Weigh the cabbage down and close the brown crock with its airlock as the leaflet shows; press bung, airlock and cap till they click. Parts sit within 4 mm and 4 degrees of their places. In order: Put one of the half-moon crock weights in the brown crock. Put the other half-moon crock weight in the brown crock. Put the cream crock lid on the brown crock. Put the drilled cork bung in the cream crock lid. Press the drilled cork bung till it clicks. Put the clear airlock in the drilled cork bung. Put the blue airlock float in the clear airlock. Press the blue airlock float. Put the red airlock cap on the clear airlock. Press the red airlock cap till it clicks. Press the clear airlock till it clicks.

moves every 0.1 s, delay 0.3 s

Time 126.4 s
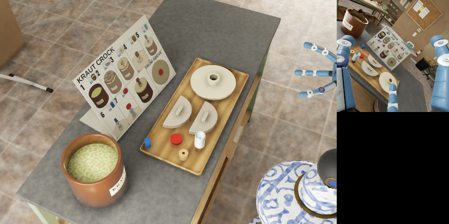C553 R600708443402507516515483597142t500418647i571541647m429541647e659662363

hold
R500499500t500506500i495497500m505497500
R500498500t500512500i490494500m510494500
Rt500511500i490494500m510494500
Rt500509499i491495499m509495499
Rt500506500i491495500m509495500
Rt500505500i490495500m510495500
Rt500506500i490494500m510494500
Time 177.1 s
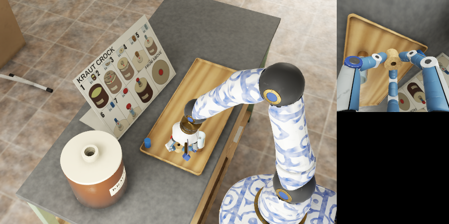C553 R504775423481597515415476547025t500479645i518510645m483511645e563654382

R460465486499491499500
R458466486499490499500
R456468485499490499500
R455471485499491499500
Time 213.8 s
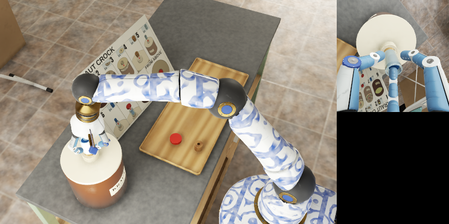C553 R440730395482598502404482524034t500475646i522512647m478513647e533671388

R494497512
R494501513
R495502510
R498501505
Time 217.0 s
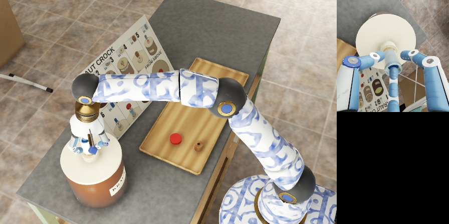C553 R440730395482598502405482523034t500475646i522512647m480514647e532671389

R497489505m500501500
R494494509
R493499512
R495502512
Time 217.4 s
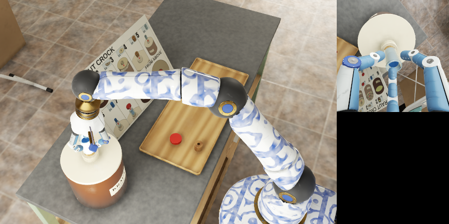C553 R440727396482598502404482524034t500475646i522512647m478512647e533671389

R497501508
hold
R500500500
hold
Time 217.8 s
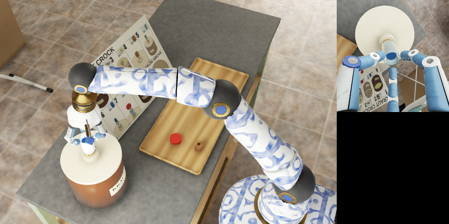C553 R438726400482598502404482524034t500475646i522512647m478513647e529674390

hold
R500493500
R502487501
R506480504
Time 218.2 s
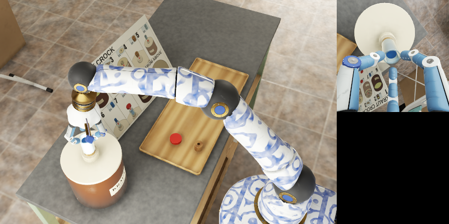C553 R438726401482598502404482524034t500475646i522512647m478513647e529675390

R513477508500502500500i500501500
R525484516500504501500
R536495523501505502500t500497500i502502500m498501500
R543508528502506503500
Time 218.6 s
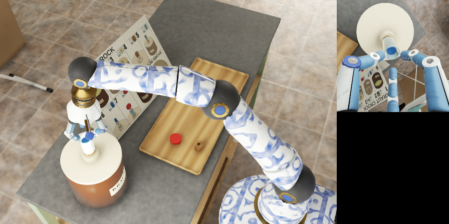C553 R439721402482598502404482524034t500475646i522512647m478513647e529674390

R545521529502507504500i502501500m497501500
R544531528503509505500t500497500i503501500m497502500
R542535526504509505500
R539539524503509504500t500497500i504502500m497502500
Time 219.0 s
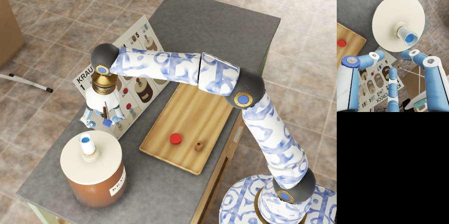C553 R455720412478597505408478531039t500472646i523514647m477514647e551660390

R537542524502510503500
R535545524501511501500t500496500i504502500m496502500
R533546523499510498500t500497500i502501500m498501500
R531548521497510495500t500496500i503502500m497502500
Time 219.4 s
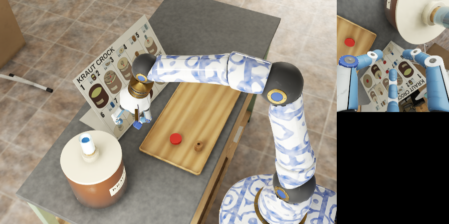C553 R472736423472595513415469542045t500469646i527515647m474515647e563655385

R529549521495510493500
R528550520493509491500m498501500e487514531
R526551520492509489500
R525551519492508489500
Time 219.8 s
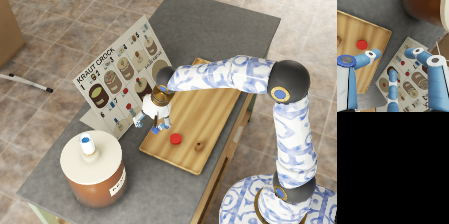C553 R487756432477596514421473555053t500465646i530517647m471517647e562656390

R524551517493507490500
R521546514495506493500
R517539512497504495500
R512527508499503497500
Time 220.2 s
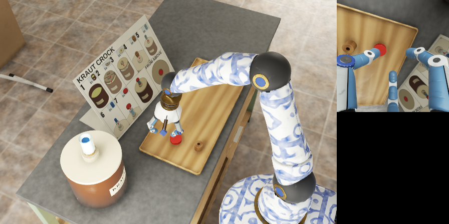C553 R498778440493600504426492567055t500464646i531518647m469518647e555665405

R507516505
R503507502
R501502500500500500500
hold
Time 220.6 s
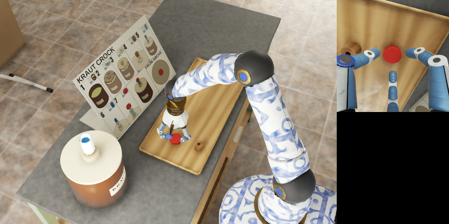C553 R505793444500600500430500571055t500464646i531518647m469518647e551671412

hold
R499505502
R499511504t500502501i497498500m503498500
R499514503t500504501i495497500m505497500
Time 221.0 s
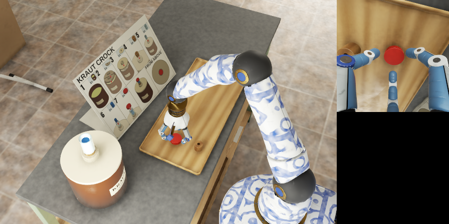C553 R505794444500600500430500571055t500464646i531518647m469518647e551672412

R499514501t500505500
R500508500t500506500i495497500m505497500
R500503501t500506500i495497500m505497500
Rt500506500i495497500
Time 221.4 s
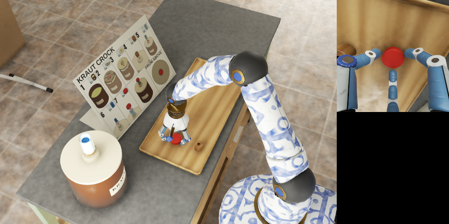C553 R505799445500600500430500571047t500468647i527516647m473516647e549675415

Rt500504498i495497498m504498498
Rt500508497i488493495m511494496
Rt500513494i482490491m517490492
Rt500514495
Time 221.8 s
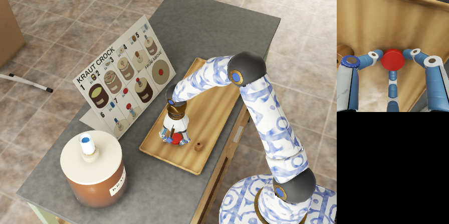C553 R505799446500600500430500571042t500471647i525514648m475515647e549675415

hold
hold
hold
hold
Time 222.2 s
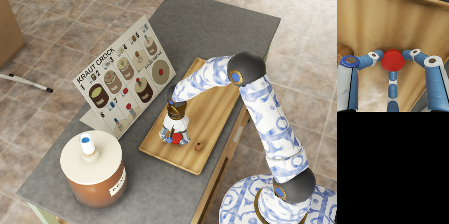C553 R505800446500600500430500571040t500472646i524514646m476514646e549675415

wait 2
R499494500
R499485499
R496472497500499500500
R493461494500497500500
R485453490500495501500
R478449485500494501500
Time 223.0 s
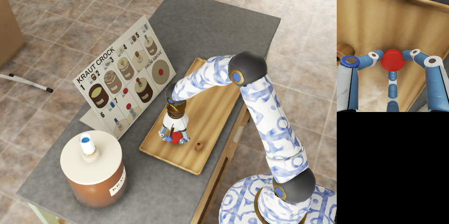C553 R505795445500600500430500571040t500472646i524514646m476514646e551672412

R473450482500492500500
R470450480500491501500e504491485
R469452479500490501500
R468453478500490501500
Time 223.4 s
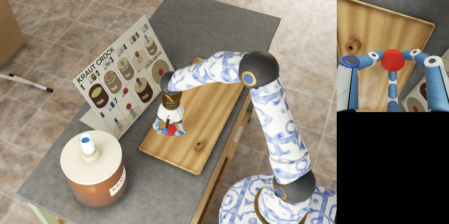C553 R497775441498600501425498566040t500472646i524514646m476514646e554665403

R466455477500489501500
R465456477500489501500
R464458475500489501500
R462460474500489501500
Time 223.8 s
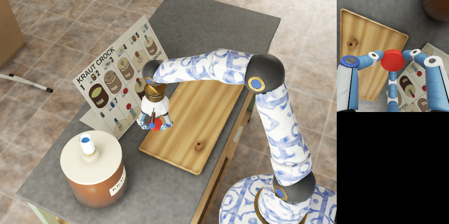C553 R484755432497600501416497554040t500472646i524514646m476514646e554662398

R460462474500490501500i484489493m517492493
R459464473501490502500
R457468471501491502500
R456473470500492501500
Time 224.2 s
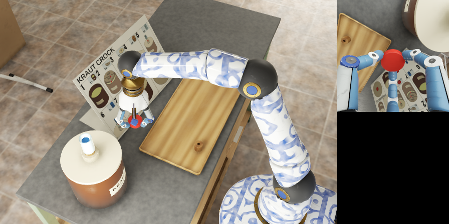C553 R468737422495600501408495540040t500472646i524514646m476514646e546665396

R456482472500493501500
R459491474501494501500
R470498480501496501500
R481503488
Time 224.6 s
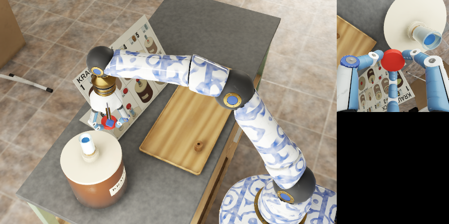C553 R450724410494600501404494528040t500472646i524514646m476514646e530675393

R491503495
hold
hold
hold
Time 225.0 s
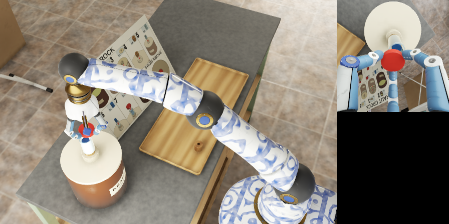C553 R438723403493600502403493523040t500472646i524514647m476514646e519684388

R500501500i483491493m516490493
R500503498499500499500
R499505497498500499500
R499507497498500499500
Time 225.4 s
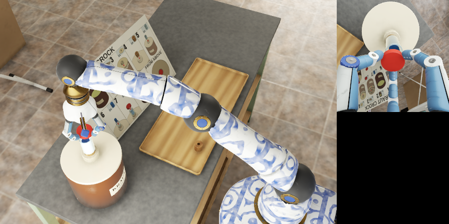C553 R438723403493600502403492523040t500472646i524514647m476514646e519684388

R500507497499500499500
R500507497499500499500
R499507498499500499500
R499506499499500499500
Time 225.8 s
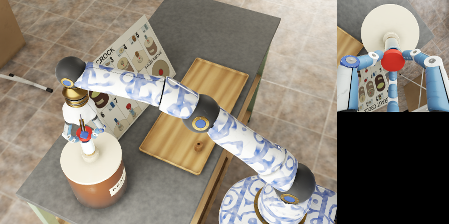C553 R438725402494600500403494523040t500472646i524514646m476514646e519685388

R500505500499500499500
R499506500
R499505500500500499500i485489493
hold
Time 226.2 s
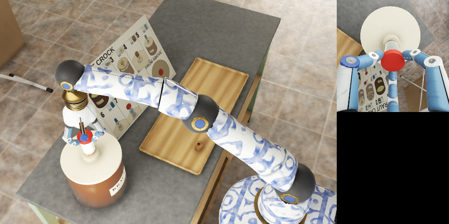C553 R438728401495600498403496524040t500472646i524514646m476514646e518686389

hold
Rt500510496i489492496m513494495
R500501501t500503499i496497499m504498499
Rt500499500i499500500m499500500
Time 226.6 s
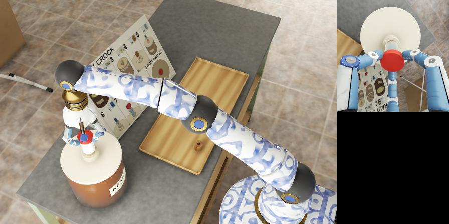C553 R438728401496600498403496524040t500471647i523514646m475513646e517687389

Rt500499500i500501499m498500500
Rt500498500i500501499m498500500
Rt500498500i501501499m498501500
Rt500495500i503502500m496502500
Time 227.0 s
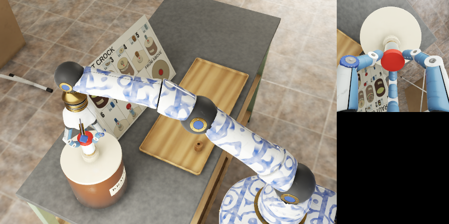C553 R437729401496600498403497524043t500470647i525515647m475514647e517687389

Rt500496500i504502500m496503500
hold
hold
R500499500t500498500i503501500m498502500
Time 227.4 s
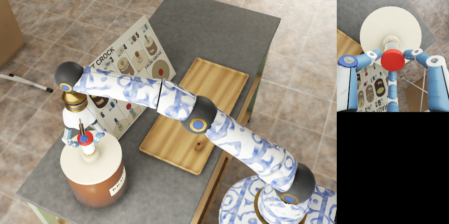C553 R437729401496600498403497524049t500466647i527516646m472515647e517687389

R501494500500500501500m498502500
R501488499501499502500t500498500i503501500m498502500
R501486499502495504500t500497500i503502500m497502500
R500489498502491504500
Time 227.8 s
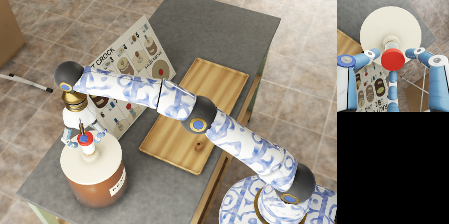C553 R437729401496600498403497524055t500464647i531518646m469518647e517687389

R500493496502483504500
R500497495504475504500
R500499493506468505500
R501499492507464505500
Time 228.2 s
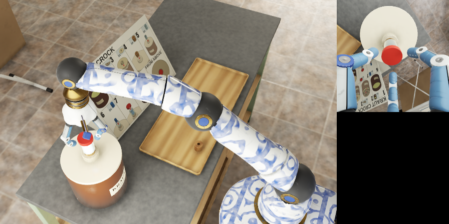C553 R437724400491600500401491509062t500461647i534520646m466520647e521682388

R501499492507462505500e515487506
R500499492508462505500e514489507
R500499492509462504500
R500499491510462504500
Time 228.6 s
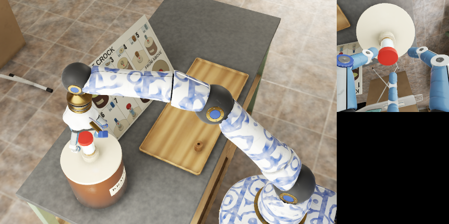C553 R437724397484599503410486458063t500461647i534520646m466520647e528676390

R500499492511462504500
R501500493511464504500
R501500494510468503500
R500500494509474502500
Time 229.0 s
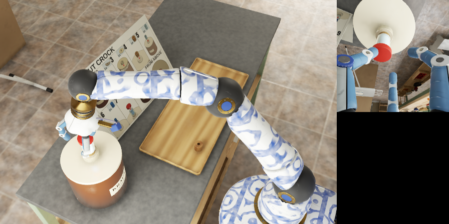C553 R437723394477597505442491419063t500461647i534520646m466520647e532673391

R500499495506481502500
R500499498504489501500
R501500499502495500500
R500500499
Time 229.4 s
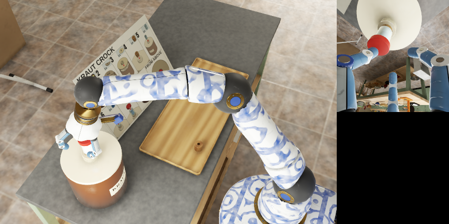C553 R437723391470595507485503401063t500461647i534520646m466520647e536669392

hold
hold
R500504501
R500508501
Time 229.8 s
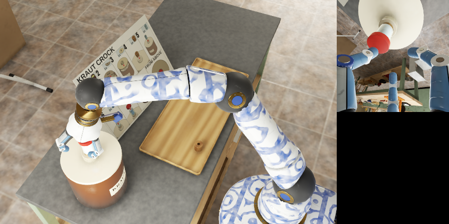C553 R437723391470595507490505401063t500461647i534520646m466520647e537669392

R500509501
R500507500
R500506500
R499508500
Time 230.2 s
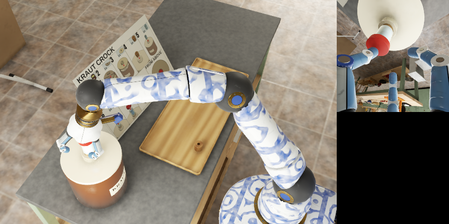C553 R437726391470595507490505401063t500461647i534520646m466520647e537669392

R499510500499500500500
R499510500
R499510500
hold
